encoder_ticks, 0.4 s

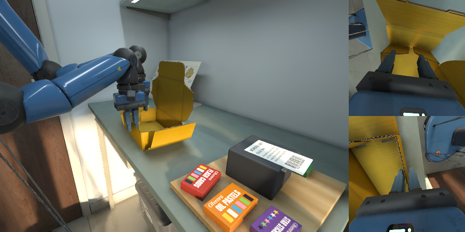R joints -26 11 99 -1 -109 -63, 457 -31 59, 3 0 -100, -100 1 -3, 15. L joints -13 21 88 0 -112 -78, 528 110 76, -5 1 -100, 100 -1 -5, 59. Torso joints 802. Base. Camera 299 -579 298, 49 81 -34, 86 -51 1
1748,2175,3172,2040,812,1331,15,1898,2282,3054,2051,773,1166,59,802,0,0,2048

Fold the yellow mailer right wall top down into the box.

1743,2136,3296,2015,795,1427,42,1902,2285,3023,2056,797,1164,62,801,0,0,2048
